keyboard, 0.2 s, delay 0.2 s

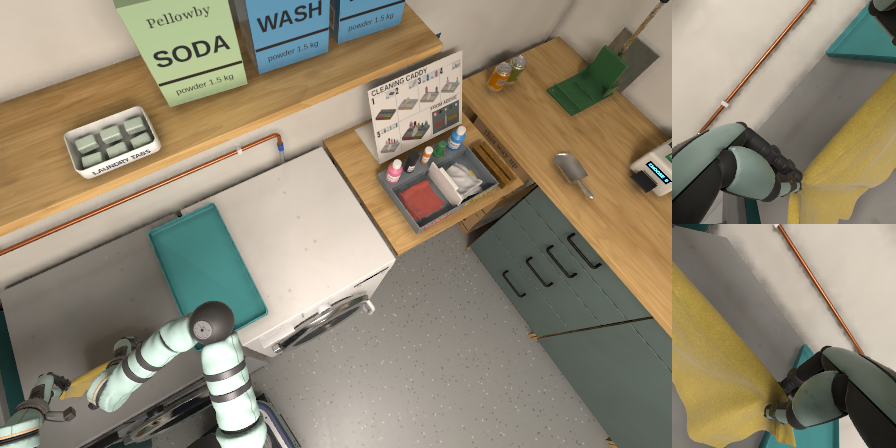R -500 1081 66, 10 99 8, -47 -2 88, 0, tips 13 32 105, 19 41 105, 3 41 105. L -659 1063 -21, -1 100 2, 48 3 -88, 0, tips 12 -35 105, 19 -40 105, 3 -40 105. Base. Camera 1234, 4 92 39, 100 -4 0

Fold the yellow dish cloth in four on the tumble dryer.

R> d9 s14 q1 l1 L> d10 r1 s17 q1
